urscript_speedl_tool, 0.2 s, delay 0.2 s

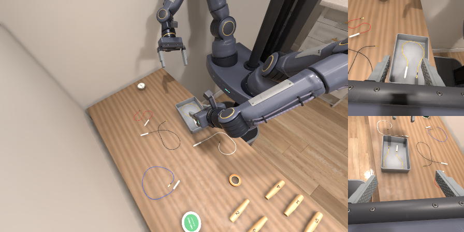R -39 503 642, 16 60 -79, -87 -30 -40, 110. L 56 551 390, -37 64 67, 88 0 48, 59. Camera 701, -7 83 56, 100 8 0

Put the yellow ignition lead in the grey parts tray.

speedl(in_tool([0.000, 0.000, 0.000, 0.00, 0.00, 0.00]), a=5) # right
rq_move(0) # right
speedl(in_tool([0.008, -0.002, -0.009, 0.02, 0.02, -0.02]), a=5) # left
rq_move(117) # left
